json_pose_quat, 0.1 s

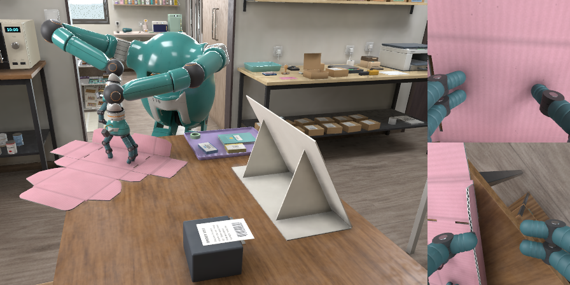R 420 -150 69, 31 -4 -95, -93 18 -31, 42, tips 0 -30 130, 12 29 130, -12 29 131. L 606 -14 18, 2 1 -100, -18 -98 -2, 72, tips 0 45 144, 12 -44 146, -12 -45 146. Base. Camera 1648 544 545, -91 -18 -38, -20 98 2
{"right": {"position": [0.420, -0.150, 0.069], "rotation": [0.106, -0.632, 0.759, -0.116], "gripper": 0.042, "thumb": [0.000, -0.030, 0.130], "index": [0.012, 0.029, 0.130], "middle": [-0.012, 0.029, 0.131]}, "left": {"position": [0.606, -0.014, 0.018], "rotation": [0.007, -0.996, 0.088, -0.008], "gripper": 0.072, "thumb": [0.000, 0.045, 0.144], "index": [0.012, -0.044, 0.146], "middle": [-0.012, -0.045, 0.146]}, "base": [0.000, 0.000, 0.000]}

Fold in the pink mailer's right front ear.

{"right": {"position": [0.396, -0.171, 0.044], "rotation": [0.101, -0.632, 0.760, -0.115], "index": [0.012, 0.028, 0.130], "middle": [-0.012, 0.028, 0.131]}, "left": {"position": [0.604, -0.011, -0.003], "rotation": [0.010, -0.996, 0.085, -0.002], "gripper": 0.070, "thumb": [0.000, 0.044, 0.146], "index": [0.012, -0.043, 0.147], "middle": [-0.012, -0.044, 0.147]}}
